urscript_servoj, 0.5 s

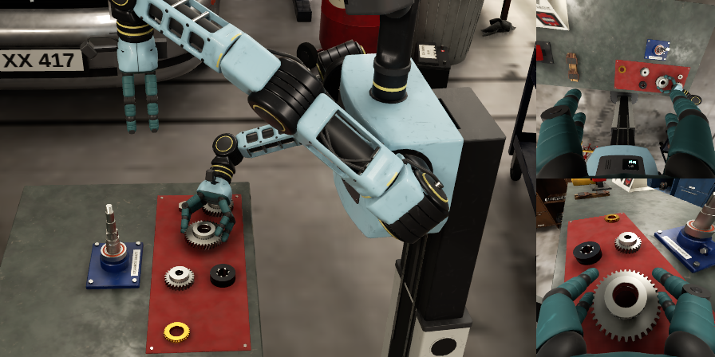R joints -22 35 8 88 103 -66 -9, 373 -283 41, 37 78 -50, 90 -43 0, 69, tips 19 -43 131, 19 43 131, -19 52 130, -19 -52 130. L joints 134 -11 -119 34 -36 108 -48, 494 -20 557, 0 0 -100, 0 -100 0, 112, tips 19 66 131, 19 -66 131, -19 -66 131, -19 66 131. Torso joints 854. Base. Camera 483 1188 1278, -14 -79 -59, -99 16 3
servoj([-0.3831, 0.6136, 0.1354, 1.5336, 1.7924, -1.1496, -0.1562]) # right
rq_move(98) # right
set_thumb([0.019, -0.043, 0.131]) # right
set_index([0.019, 0.043, 0.131]) # right
set_middle([-0.019, 0.052, 0.130]) # right
set_ring([-0.019, -0.052, 0.130]) # right
servoj([2.3416, -0.1948, -2.0841, 0.5869, -0.6283, 1.8846, -0.8406]) # left
rq_move(0) # left
set_thumb([0.019, 0.066, 0.131]) # left
set_index([0.019, -0.066, 0.131]) # left
set_middle([-0.019, -0.066, 0.131]) # left
set_ring([-0.019, 0.066, 0.131]) # left
set_torso([0.854])
set_base([0.000, 0.000, 0.0000])

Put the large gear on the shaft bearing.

servoj([-0.3774, 0.6907, 0.1700, 1.7097, 1.7790, -1.1417, 0.0586]) # right
rq_move(97) # right
set_middle([-0.019, 0.002, 0.122]) # right
set_ring([-0.019, -0.002, 0.122]) # right
servoj([2.3433, -0.1901, -2.0838, 0.5950, -0.6280, 1.8810, -0.8390]) # left
